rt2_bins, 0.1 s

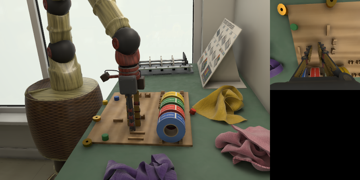R 471 -364 31, 0 0 -100, -9 100 0, 22. Camera 690 -1101 450, -25 90 -36, 97 24 -7

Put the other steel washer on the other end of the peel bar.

0 128 125 133 128 128 128 213
